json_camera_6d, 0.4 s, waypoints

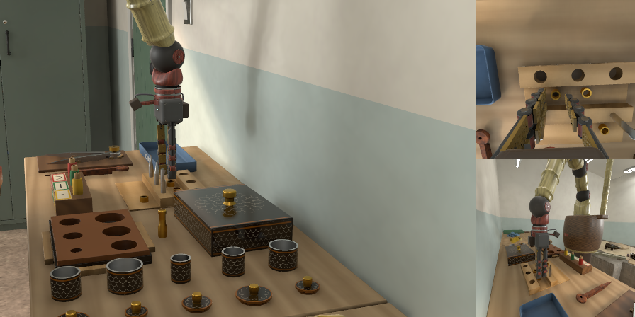R -170 25 1525, -1 97 25, 33 24 -91, 35. Camera 449, 1 -97 -25
{"arm": {"position": [-0.170, 0.025, 1.525], "rotation": [0.944, -0.074, 0.320, 0.328, 0.238, -0.914], "gripper": 0.035}}

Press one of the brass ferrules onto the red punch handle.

{"arm": {"position": [-0.171, 0.045, 1.530], "rotation": [0.944, -0.073, 0.320, 0.329, 0.237, -0.914], "gripper": 0.035}}
